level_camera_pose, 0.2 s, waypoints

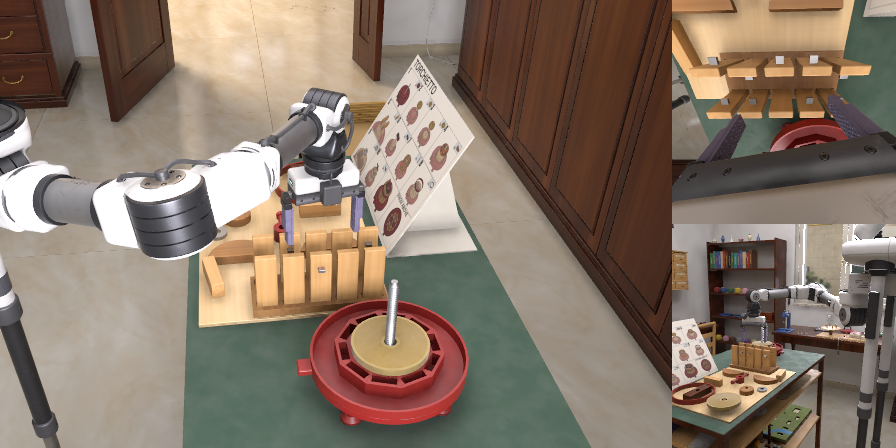R -11 695 1008, -1 100 -1, 93 1 36, 110. Base. Camera 858, 1 56 83, 100 -2 0
R497674502499600499593501536110 B500500500

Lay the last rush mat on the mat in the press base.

R491675515499600499589501545110
